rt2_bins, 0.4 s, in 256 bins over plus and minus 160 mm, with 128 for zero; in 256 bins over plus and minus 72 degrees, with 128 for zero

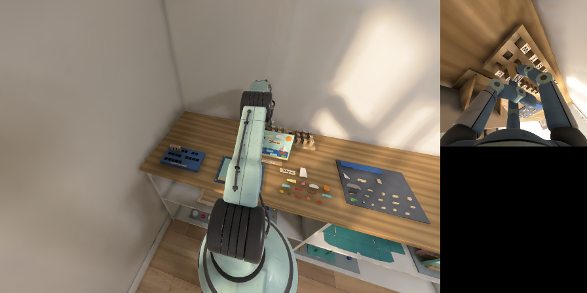R -64 -725 100, -32 -11 -94, -89 -31 34, 26, tips 0 29 102, 15 7 150, -15 8 150. Base. Head -73 46. Camera -8 132 728, 20 -67 -72, -96 -28 0

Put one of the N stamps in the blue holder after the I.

0 128 169 200 129 128 152 236 128 128 128 128 128 128 128 128 128 128 128 128 128 128
